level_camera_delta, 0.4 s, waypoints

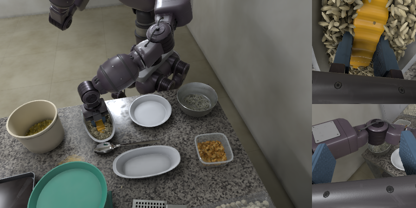R -226 304 936, 84 7 -54, -54 15 -83, 94. L -266 771 604, 0 100 0, 90 0 43, 32. Camera 1594, -2 74 67, 100 2 0

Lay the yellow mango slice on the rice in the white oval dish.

R500500500 L500501500500500500499
